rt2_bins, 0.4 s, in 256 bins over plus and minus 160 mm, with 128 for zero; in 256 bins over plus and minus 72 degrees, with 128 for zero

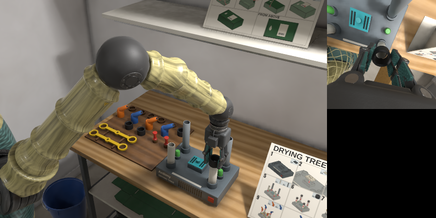R 630 -598 198, 0 0 -100, 1 -100 0, 43. Camera -209 -933 988, 70 47 -54, 56 -83 0

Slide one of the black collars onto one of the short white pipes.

0 128 128 123 128 128 128 171
